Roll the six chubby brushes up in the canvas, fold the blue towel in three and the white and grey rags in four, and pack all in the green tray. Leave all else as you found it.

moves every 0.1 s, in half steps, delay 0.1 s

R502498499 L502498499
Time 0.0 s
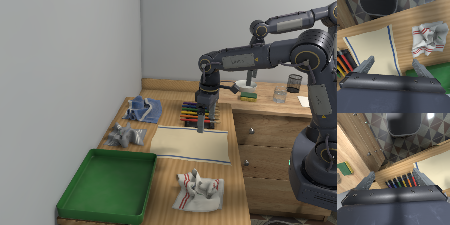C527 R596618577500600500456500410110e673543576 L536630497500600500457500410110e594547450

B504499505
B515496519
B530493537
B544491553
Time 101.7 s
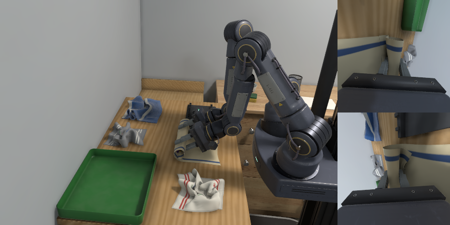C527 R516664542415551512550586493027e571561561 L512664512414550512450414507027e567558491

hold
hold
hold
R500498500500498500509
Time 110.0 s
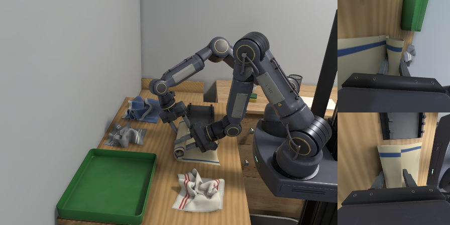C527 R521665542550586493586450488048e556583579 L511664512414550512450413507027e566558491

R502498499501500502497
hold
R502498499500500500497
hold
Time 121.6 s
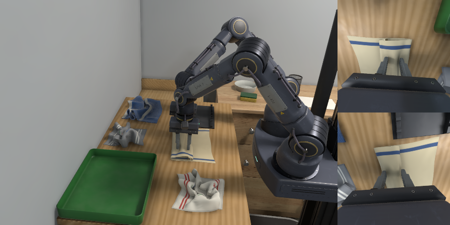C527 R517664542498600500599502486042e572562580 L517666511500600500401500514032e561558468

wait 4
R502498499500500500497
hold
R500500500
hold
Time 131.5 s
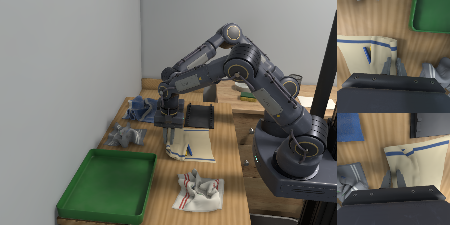C527 R504661544501600500599499486015e565568579 L502661514500600500401500514016e555564470

R492498500 L490498501
R494498500500500500497 L492498500500500500497
R496498499 L496498501
hold
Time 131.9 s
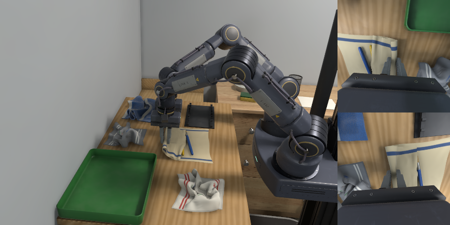C527 R502661544501600500599499486015e564569579 L499661514500600500401500514015e554565471

hold
hold
hold
R502500499 L502500501
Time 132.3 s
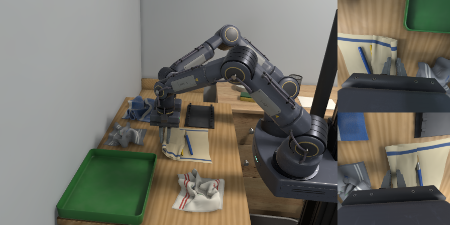C527 R502661544501600500599499486015e564569579 L499661514500600500401500514015e554565471

R500502500 L502502499
R498506499 L500506500
R496508499 L498510501500502500497
R494512502 L496512501
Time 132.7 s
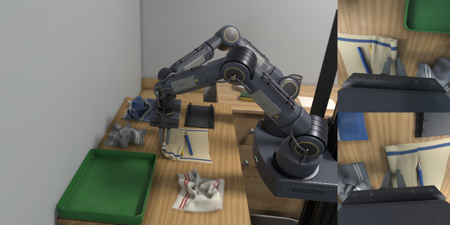C527 R502662544501600500599499486015e564570578 L498662514500600500401500514015e553566471

R494514502499502502500 L496514501
R494516500 L496514501
R494514500 L496516501
R494512502 L496514501
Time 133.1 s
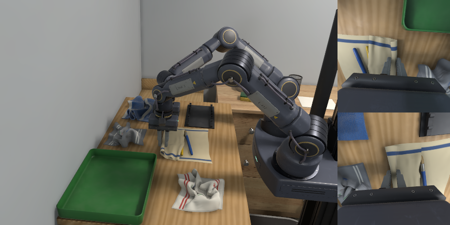C527 R500665545500600500599500486015e563572578 L497665514500600500401500514015e552567472

R496510501 L497510503
R498506501 L499506502
R498504501 L500504500
hold
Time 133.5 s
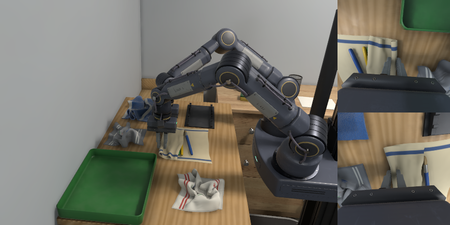C527 R499667545500600500599500486015e561573578 L496667514500600500401500514015e550569473

hold
hold
R502498499500500500509 L504498501500500500510
L504498501500500500509
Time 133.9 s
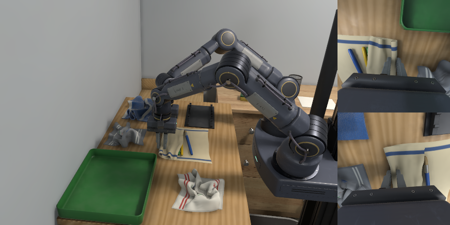C527 R499668545500600500599500486015e561574578 L496667514500600500401500514015e550569473

hold
L502498499
hold
hold
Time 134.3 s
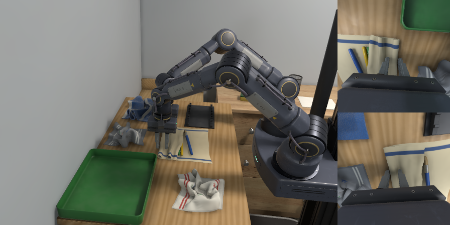C527 R499667545500600500599500486024e561574578 L496667514500600500401500514024e550569473

hold
R502498499
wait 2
R502494499 L502494499
R502488499 L502488499
R502478499 L502478501
R504470499 L502470501
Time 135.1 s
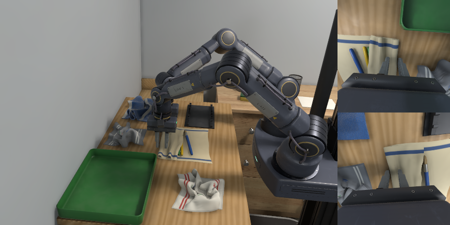C527 R499666545500600500599500486024e561573578 L496666514500600500401500514024e550569473

R510464499501500502500 L510464499501500502500
R518462499502500506500 L518464497501500504500
R530472496503500510500 L530474496500500508500
R540486495501500512500 L536486494501500512500
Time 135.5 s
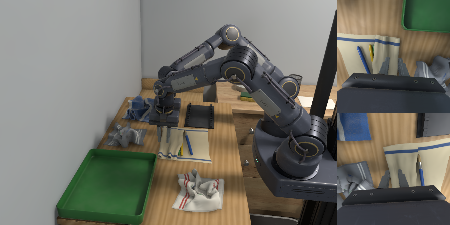C527 R502659544496600501599504486024e567567579 L499659514497600501401497514024e555563471

R544494494501500512500 L542494493502500514500
R544496494501500512500 L542496495502500514500
R544496494502500514500 L542496495502500514500
R544496494502500514500 L540494495501500512500
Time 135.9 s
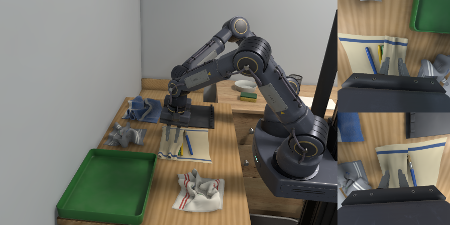C527 R510658543488599502598512486024e572561580 L507658513488599502402488514024e561557468

R544496494501500512500 L542494493501500512500
R542496495501500512500 L542496495501500512500
R540494495501500512500 L538496494501500512500
R534494495503500510500 L532496495501500510500
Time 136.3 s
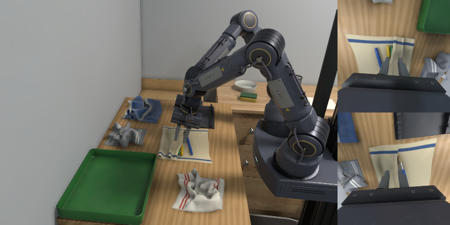C527 R520657542478597503596522486024e582553579 L516657512478598503403478514024e571550467

R524496496502500506500 L522498498502500508500
R516498498501500504500 L515498500
L508498498
hold
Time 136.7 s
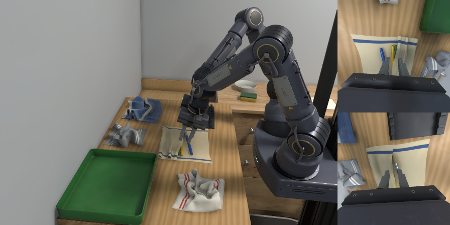C527 R523657541475597504596526486024e585551578 L519657511475597504404474514024e574548466

hold
hold
R500500500500500500540 L500498500498500501540
R498500501500500500540 L500500500498500501540
R496500501500500500540 L500500500500500500540
